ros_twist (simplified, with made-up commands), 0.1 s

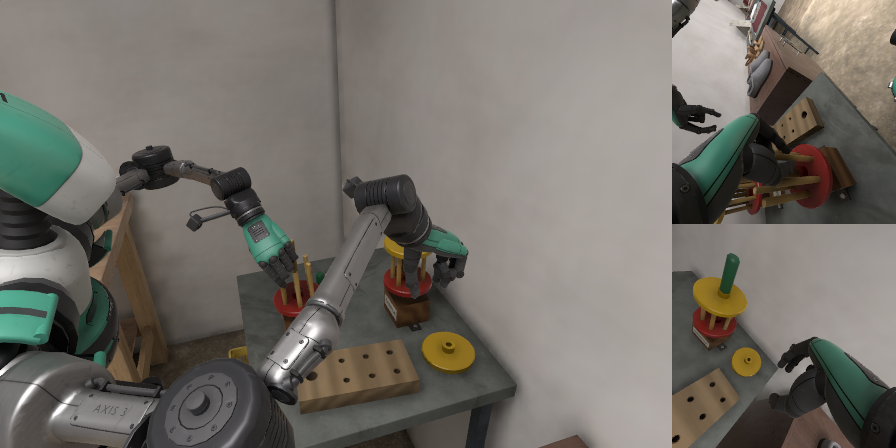R 643 -189 256, 1 -1 -100, 99 17 1, 41, tips 15 19 125, 23 74 126, 6 75 125, -10 40 66, -21 39 59. L 450 49 169, 35 0 -94, 0 100 0, 3, tips 15 -33 124, 16 -57 125, 6 -44 70, -10 -41 65, -21 -39 58. Base. Camera 296 -659 687, 32 81 -48, 92 -39 -4

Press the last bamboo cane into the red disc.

right_twist: {linear: {x: 0.101, y: 0.049, z: -0.190}, angular: {x: 0.00, y: 0.00, z: 0.00}}
right_gripper: {position: 0.041}
right_thumb: {thumb_x: 0.000, thumb_y: 0.000, thumb_z: 0.000}
right_index: {index_x: 0.000, index_y: 0.000, index_z: 0.000}
right_middle: {middle_x: 0.000, middle_y: 0.000, middle_z: 0.000}
right_ring: {ring_x: 0.000, ring_y: 0.000, ring_z: 0.000}
right_little: {little_x: 0.000, little_y: 0.000, little_z: 0.000}
left_twist: {linear: {x: 0.001, y: 0.003, z: 0.062}, angular: {x: 0.00, y: 0.00, z: 0.00}}
left_gripper: {position: 0.010}
left_thumb: {thumb_x: 0.000, thumb_y: 0.000, thumb_z: 0.000}
left_index: {index_x: 0.000, index_y: 0.000, index_z: 0.000}
left_middle: {middle_x: 0.001, middle_y: -0.004, middle_z: 0.014}
left_ring: {ring_x: 0.000, ring_y: 0.000, ring_z: 0.000}
left_little: {little_x: 0.000, little_y: 0.000, little_z: 0.000}
cmd_vel: {linear: {x: 0.000, y: 0.000}, angular: {z: 0.00}}
